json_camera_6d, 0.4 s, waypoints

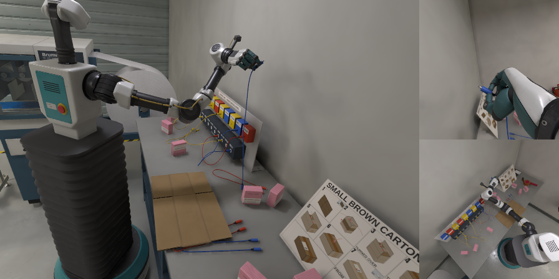R 205 -294 943, 78 63 -5, 1 -9 -100, 0, tips 17 37 104, 19 57 107, 6 44 65, -10 41 58, -20 38 54. Base. Camera 764, 9 -88 -47
{"arm": {"position": [0.205, -0.294, 0.943], "rotation": [0.630, -0.773, 0.073, 0.010, -0.086, -0.996], "gripper": 0.000, "thumb": [0.017, 0.037, 0.104], "index": [0.019, 0.057, 0.107], "middle": [0.006, 0.044, 0.065], "ring": [-0.010, 0.041, 0.058], "little": [-0.020, 0.038, 0.054]}, "base": [0.000, 0.000, 0.000]}

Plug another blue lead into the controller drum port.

{"arm": {"position": [0.139, -0.379, 0.881], "rotation": [0.624, -0.776, 0.099, -0.033, -0.153, -0.988], "gripper": 0.000, "thumb": [0.022, 0.059, 0.089], "index": [0.024, 0.034, 0.089], "middle": [0.006, 0.044, 0.065], "ring": [-0.010, 0.041, 0.058], "little": [-0.020, 0.038, 0.054]}, "base": [0.000, 0.000, 0.000]}
